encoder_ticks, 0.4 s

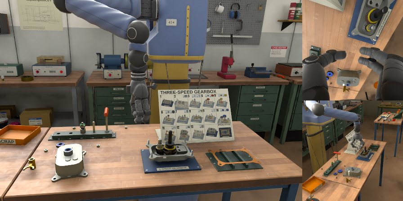R joints 92 43 -110 101 -71 -3 130, 760 -266 174, 2 1 -100, 95 31 2, 33, tips 0 -28 159, 15 27 161, -15 27 161. Torso joints 921. Base. Camera 1659 -273 552, -95 6 -31, 6 100 2
3098,2532,799,3196,1239,2018,3526,33,0,-28,159,15,27,161,-15,27,161,921,0,0,2048

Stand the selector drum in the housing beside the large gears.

3098,2660,773,3252,1258,1992,3400,33,0,-29,159,15,27,160,-15,26,160,929,0,0,2048
